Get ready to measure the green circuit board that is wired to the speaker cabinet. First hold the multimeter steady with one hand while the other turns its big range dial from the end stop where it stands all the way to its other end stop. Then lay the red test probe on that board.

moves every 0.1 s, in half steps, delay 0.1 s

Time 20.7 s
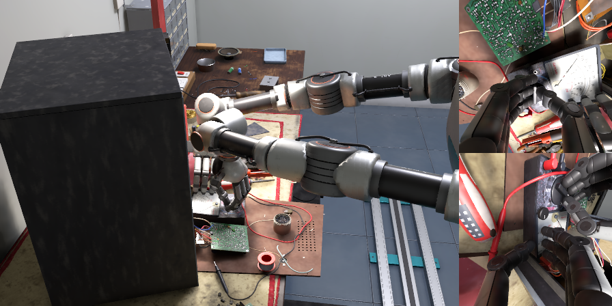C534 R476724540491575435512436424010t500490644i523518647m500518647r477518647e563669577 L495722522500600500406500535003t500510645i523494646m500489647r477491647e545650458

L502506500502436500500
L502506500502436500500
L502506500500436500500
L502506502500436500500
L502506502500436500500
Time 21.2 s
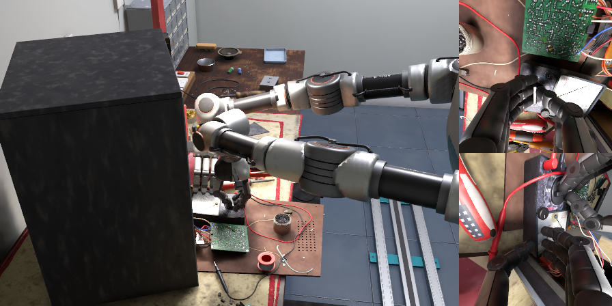C534 R476724540491575435512436424010t500490644i523518647m500518647r477518647e563669577 L497722522500600500403500475003t500510645i523494646m500489647r477491647e544649456

L500506502500440500500e502494502
L500506502500448500500
L500506502500458500500
L498506502500470500500
L496506501500484500500
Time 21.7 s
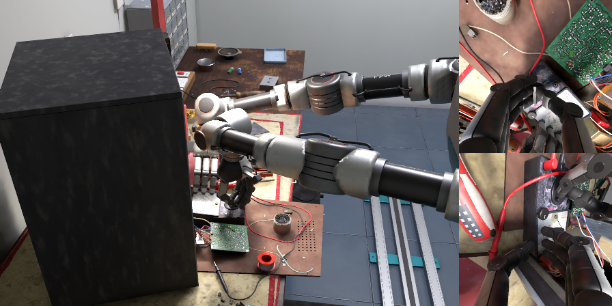C534 R476724540491575435512436424010t500490644i523518647m500518647r477518647e563669577 L498722523500600500425500433003t500510645i523494646m500490647r477490647e544648456

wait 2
Lt500497498m500505498r500505499
Rt500500499i500497499m500497499r500497499 Lt500499500m500502500r500502500
Rt500495500i500498499m500498499r500498499 Lt500501500i500499500m500499500r500499500
Rt500492501i500499500m500499500r500499500 Lt500501500i500498500m500498500r500498500
Rt500492501 Lt500502500i500497500m500498500r500498500
Rt500493501 Lt500503500i500497500m500497500r500497500
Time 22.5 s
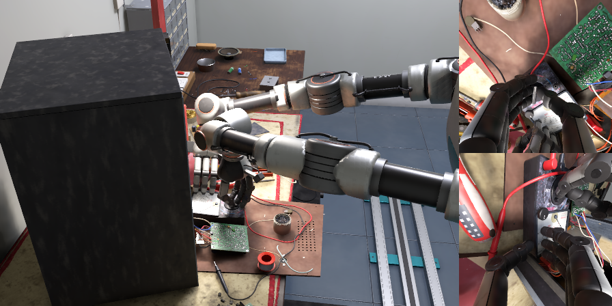C534 R476724540491575435512436424014t500486644i523518647m500517647r477517647e563669577 L498722523500600500428500430005t500511645i523493646m500489647r477488647e544648456

Rt500496500 Lt500506500i500493500m500494500r500494500
Rt500499500 Lt500511500i500490501m500490500r500490500
Lt500512500i500491501m500490500r500490500
Ri500498500 Lt500511500m500491500r500491500
Lt500503500i500497500r500493500
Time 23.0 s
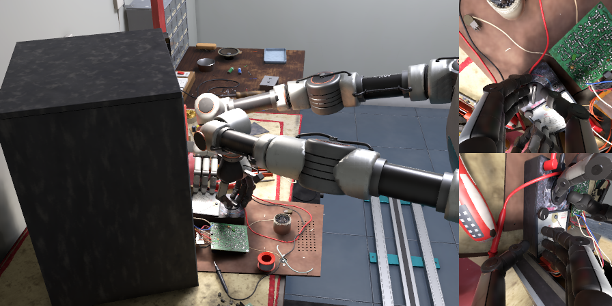C534 R476724540492575435512436424019t500481645i523518647m500518647r477518647e563669577 L498722523500600500429500430023t500521645i523483646m500481646r477480646e544648456

Lt500499500
Rm500498499r500498499 Lt500497500r500502500
Ri500497499 Lm500497501r500505500
hold
Rm500498500 Lm500498502
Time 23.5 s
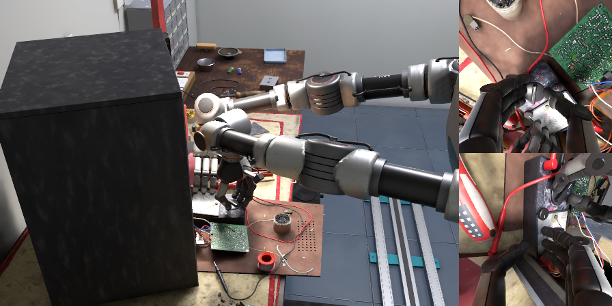C534 R476724540492575435512436424018t500481645i523518647m500518646r477517646e563669577 L498722523500600500429500430025t500521645i523481646m500479646r477478646e544648456

Rm500498500 Lr500503500
Lm500499502
L498500500
Ri500497500r500498500 L500488498r500502500
R500506500 L501470496m500500501
R500500502m500497500 L506448489m500502499r500500501
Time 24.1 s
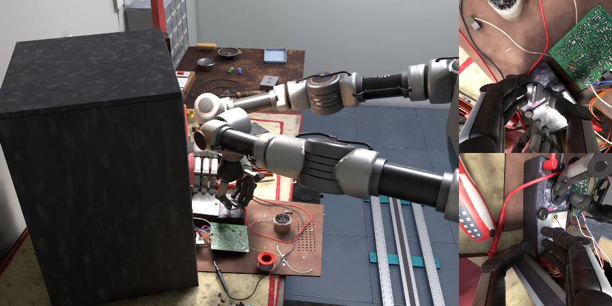C534 R476724540492575435512436424019t500481645i523518647m500518647r477517647e563669577 L498720523500600500428500430025t500521645i523481646m500478648r477481646e543645455

R499492504 L513436476500500500500m500503499r500499500
R501484506507506497500i500497499 L522430459
R500480508513512496500i500500499m500501500r500501500 L531430445
R500480508515514495500i500502500 L536438431
R500484508513514494500 L539450424
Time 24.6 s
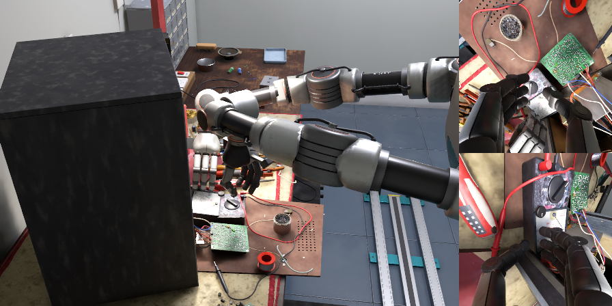C534 R476721542490580441506441420016t500481645i523515646m500516647r477516646e565664583 L504702512499600500428499430023t500521645i523481646m500480647r477481646e539627436

R500488508513512494500 L540460420e499446410
R500490510513512494500 L539466416
R500488510513514494500 L539472414
R500490508513514494500 L539476412
R500492508513514494500 L540482410
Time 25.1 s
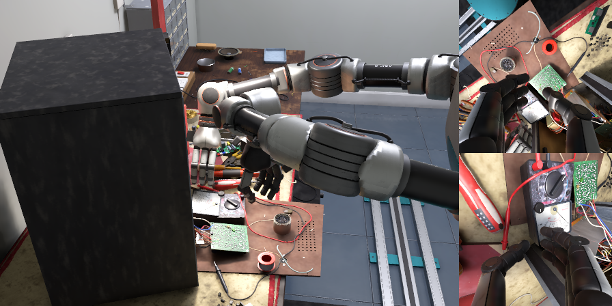C534 R476718545487587453492452413017t500481645i523517646m500517647r477517647e565658586 L515692490499600500428499430023t500521645i523481646m500481647r477481646e540615410

R500494510516514493500 L540484410
R500492510515512495500 L538486409
R500494510513512494500 L536490409
R500496512513514494500 L535492413
R500496512513514494500 L532494419e533492423
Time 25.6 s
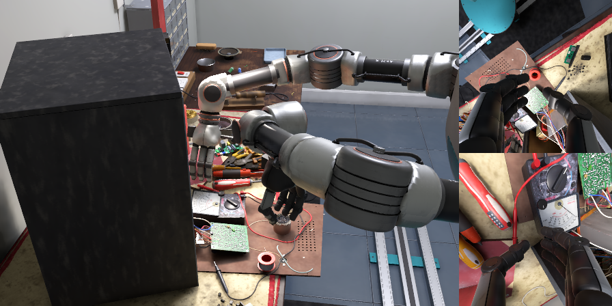C534 R476716548487593467478465409018t500481645i523517646m500517647r477517647e564652586 L525688465499600501428500430023t500521645i523481646m500481647r477481646e547611384

R500498512513514494500 L528496426
R500500512515514495500 L525498434
R500504512516512493500 L521500443
R499508514513512494500 L515500452
R500512510511512496500 L513500462
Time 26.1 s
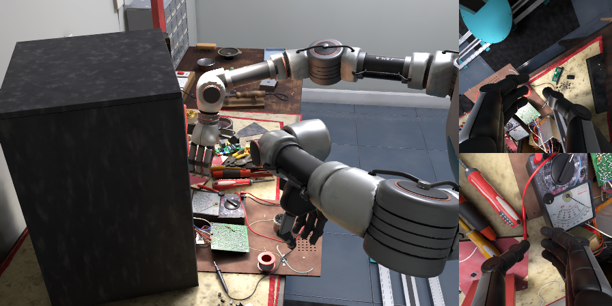C534 R476716552489598482464479409018t500481645i523517646m500517647r477517647e562648582 L532687446499600500428500430023t500521645i523481646m500481647r477481646e556612367

R501512504509508496500 L512500472
R500508502 L505500485
R500504502502502500500
L500500500
hold
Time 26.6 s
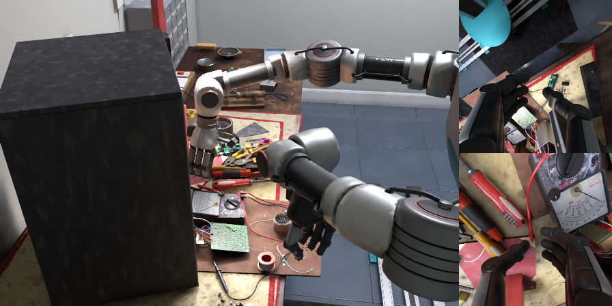C534 R476718553490599487459484410018t500481645i523517646m500517647r477517647e562648581 L534687441500600500428500430023t500521645i523481646m500481647r477481646e558613363

hold
hold
L500498500
hold
R500500500
hold
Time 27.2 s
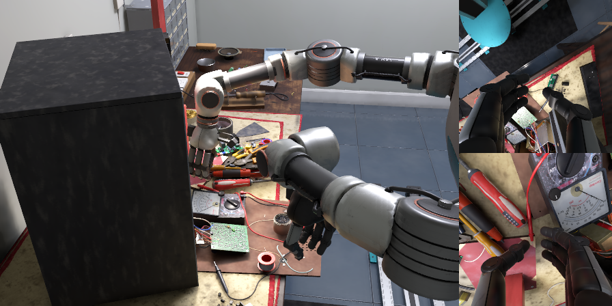C534 R476718553490599487459484410018t500481645i523517646m500517647r477517647e562648581 L534687441500600500428500430023t500521645i523481646m500481647r477481646e558613363

hold
R498514500
R498530502
R498538502 L500500500
R500538500
R500534500
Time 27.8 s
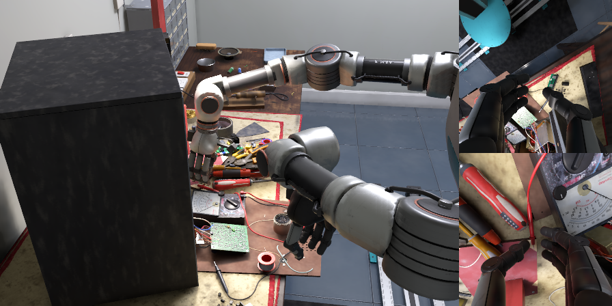C534 R476725553490599487459484410018t500481645i523517646m500517647r477517647e561653579 L534687441500600500428500430023t500521645i523481646m500481647r477481646e558613363

R500530500
R500524500
R500516500500500500500
R500508500
hold
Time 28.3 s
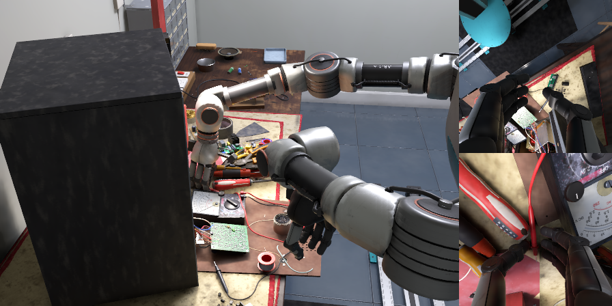C534 R476731553490599487459484410017t500482645i523517646m500517647r477517647e561656578 L534687441500600500428500430023t500521645i523481646m500481647r477481646e558612363

hold
Rt500502500i500498500m500497500r500497500
Rt500505500i500495500m500495500r500495500
Rm500495500
Rt500504500i500495500m500495500r500495500
Rt500504500i500495500m500495500r500495500
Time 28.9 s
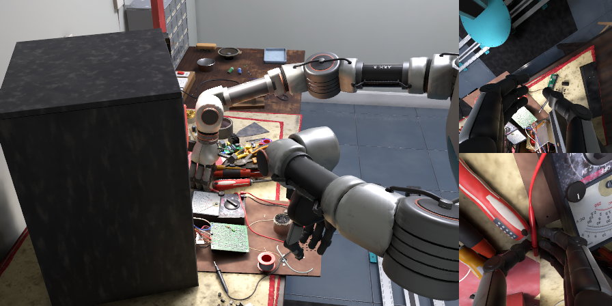C534 R476731553490599487459484410009t500486645i523513647m500512647r477513647e561656578 L534687441500600500428500430023t500521645i523481646m500481647r477481646e558613363

R500502500t500504500i500495500m500495500r500499500
Rt500499501i500494500m500499500
Rt500499500i500493499
Rt500503499i500497499m500496499r500497499
Rt500510496i500495497m500493497r500494498
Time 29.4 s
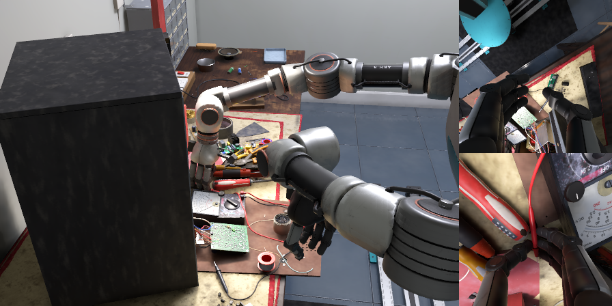C534 R476731553490599487459484410006t500487645i523509648m500511647r477512647e561656578 L534687441500600500428500430023t500521645i523481646m500481647r477481646e558613363

Rt500515493i500493496m500490496r500491497
Rt500516493i500491496m500489496r500491497
hold
hold
Rm500489495
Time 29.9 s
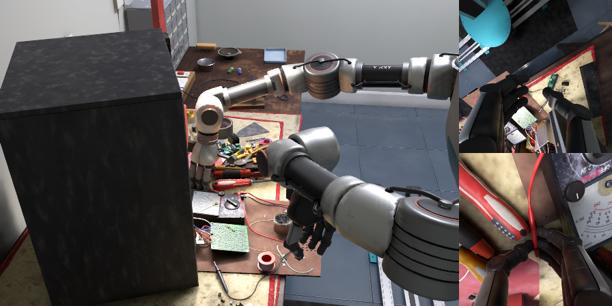C534 R476731553490599487459484410003t500489644i523509647m500510647r477510647e561656578 L534687441500600500428500430023t500521645i523481646m500481647r477481646e558613363

R502500500i500491496r500491496
R502488500
R500472498
R501452494t500512494i500493497m500490496r500493497
R504436489t500510496i500494498m500492497r500495498
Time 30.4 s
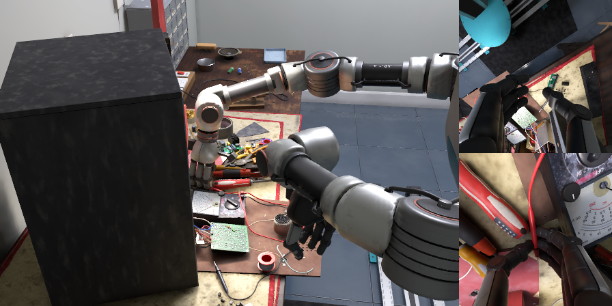C534 R476727553490599487459484410003t500489644i523509647m500509647r477510646e561653579 L534687441500600500428500430023t500521645i523481646m500481647r477481646e558613363

R510424478502496500500e502444513 Le500502500
R517418465502494500500e504438511
R527426444504488501500t500511495i500494497r500494498e507442507
R535440425507482503500t500513494i500493497m500491496
R539460412509476506500t500511495i500494497m500492497
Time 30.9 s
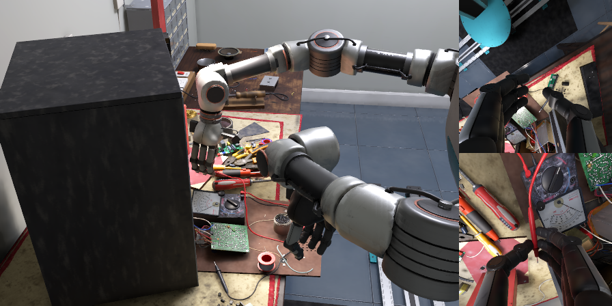C534 R481707542489599490466486407003t500489645i523509647m500509647r477510646e562637582 L534687441500600500428500430023t500521645i523481646m500481647r477481646e558613363

R539480404509474506500t500512494i500494497m500491496r500493497
R535496403511474504500t500510496i500495498m500492497r500494498
R533506404511474504500
R528514410509476506500
R522520419507480505500
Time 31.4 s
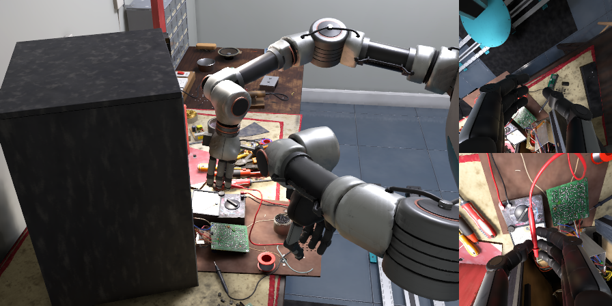C534 R491704516484599497490495401003t500489645i523509647m500509647r477510647e560631571 L534687441500600500428500430023t500521645i523481646m500481647r477481646e558613363

R516524430506484503500
R512528439504488503500
R508528449502490502500
R504528460502494500500
R499528471
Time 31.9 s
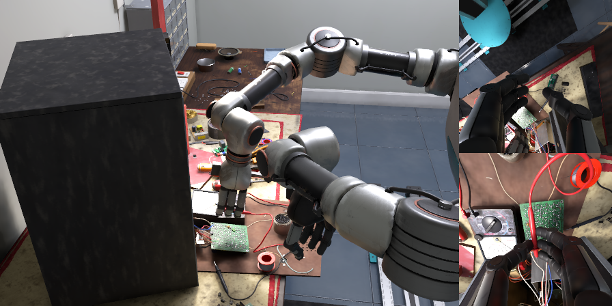C534 R494711498482598499503500400003t500488645i523509647m500509647r477510647e556634559 L534687441500600500428500430023t500521645i523481646m500481647r477481646e558613363

R498526479
R496516489500498502500
hold
hold
hold
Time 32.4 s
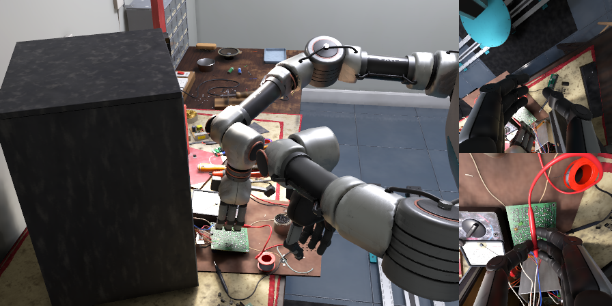C534 R493716495481598499504500400003t500488645i523509647m500509647r477510647e556637556 L534687441500600500428500430023t500521645i523481646m500481647r477481646e558613363

R501510504500502500500
R503520507498504500500
R501524504498504502500
R498524502
R496520499498502500500
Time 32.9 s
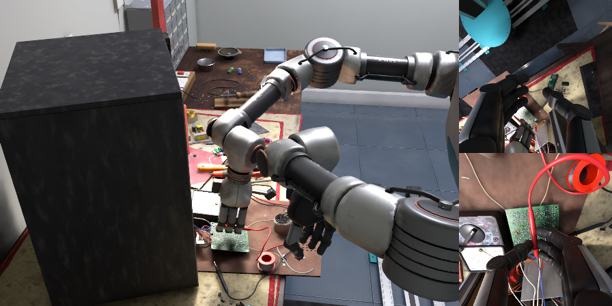C534 R494720496481598499502499400003t500488645i523509647m500509647r477510647e556639557 L534687441500600500428500430023t500521645i523481646m500481647r477481646e558613363

R496516499
R498514500
R498512500
hold
hold
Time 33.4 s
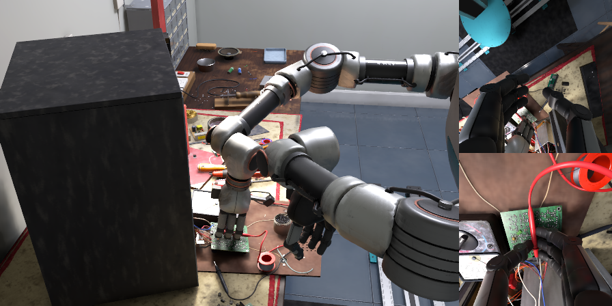C534 R493724495481598498501498400003t500488645i523509647m500509647r477510646e555642557 L534687441500600500428500430023t500521645i523481646m500481647r477481646e558613363

Rt500511495
hold
Rt500508497i500496499m500494498r500496499
Rt500503499i500499499m500498499r500499499
Rt500499500i500501500m500501500r500501500
Rt500499500i500501500m500501500r500501500
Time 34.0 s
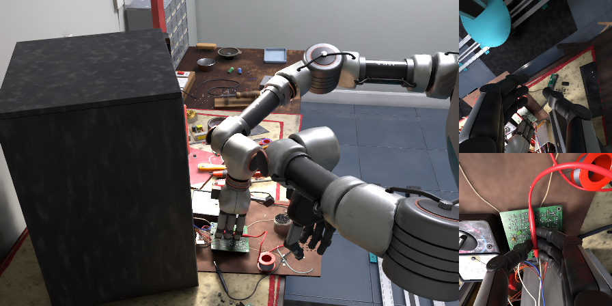C534 R493724495481598498501498400005t500488645i523510647m500510647r477511647e555642557 L534687441500600500428500430023t500521645i523481646m500481647r477481646e558613363

Rt500498500i500502500m500502500r500502500
Rt500497500i500503500m500502500r500502500
Rt500494500i500506500m500507500r500505500
Rt500493500m500507500
Rt500495500m500507499
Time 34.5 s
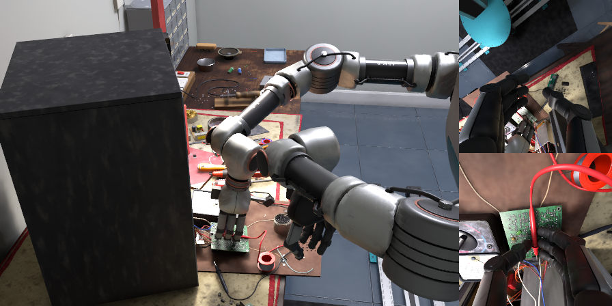C534 R493724495481598498501498400015t500483645i523515647m500516647r477515647e555642557 L534687441500600500428500430023t500521645i523481646m500481647r477481646e558613363

Rt500499500m500502500
R500498500m500499500
R504486501
R507470503
R513454505
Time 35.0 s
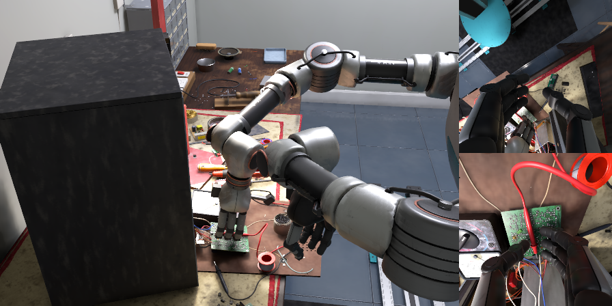C534 R494721496481598498501498400018t500482645i523516647m500517647r477516647e556639558 L534687441500600500428500430023t500521645i523481646m500481647r477481646e558613363

R521440508e508450520
R530426516
R537420521
R543420531
R550424538
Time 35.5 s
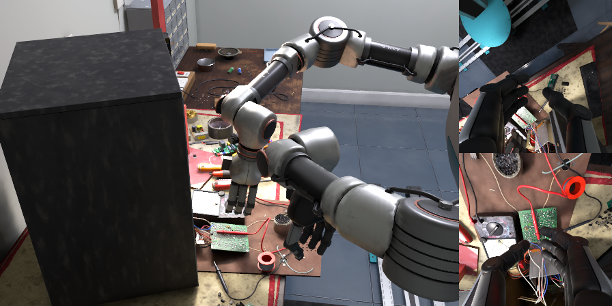C534 R502701501480598498501498400017t500482645i523516647m500517647r477516647e560624568 L534687441500600500428500430023t500521645i523481646m500481647r477481646e558613363

R553430541
R554436545
R554444549
R553452551
R548460548
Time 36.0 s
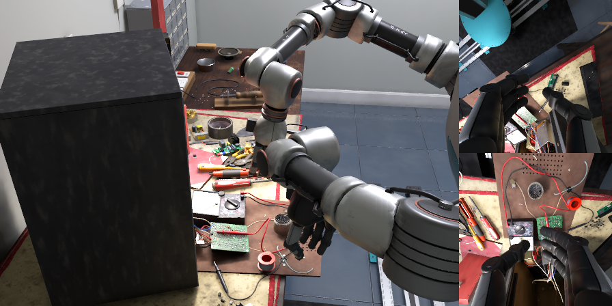C534 R517684513480598498501498400017t500482645i523516647m500517647r477516647e571612585 L534687441500600500428500430023t500521645i523481646m500481647r477481646e558613363

R542468545
R535476539
R530482534
R523486529
R516492523
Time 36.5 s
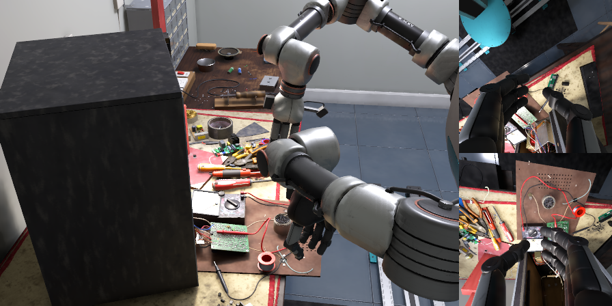C534 R527677524480598498501498400017t500482645i523516647m500517647r477516647e579609596 L534687441500600500428500430023t500521645i523481646m500481647r477481646e558613363

R508496514
R504498503
hold
R500500500
hold
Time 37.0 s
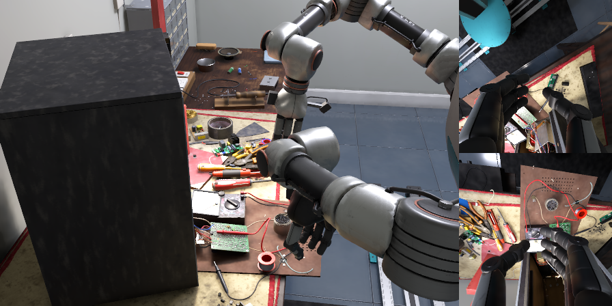C534 R528677525481598498501498400017t500482645i523516647m500517647r477516647e581609598 L534687441500600500428500430023t500521645i523481646m500481647r477481646e558613363

hold
hold
hold
hold
hold
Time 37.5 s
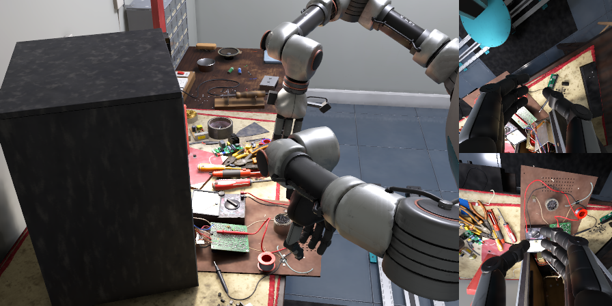C534 R528677526481598498501498400017t500482645i523516647m500517647r477516647e581609598 L534687441500600500428500430023t500521645i523481646m500481647r477481646e558613363

hold
hold
hold
hold
hold
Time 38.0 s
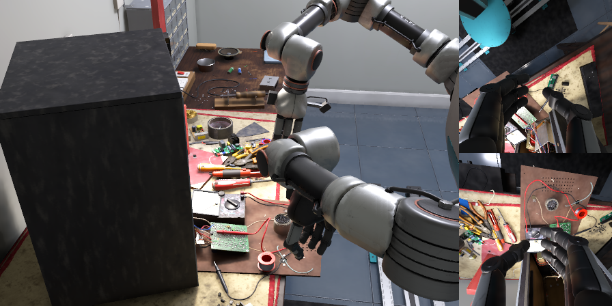C534 R528677526481598498501498400017t500482645i523516647m500517647r477516647e581609598 L534687441500600500428500430023t500521645i523481646m500481647r477481646e558613363

done
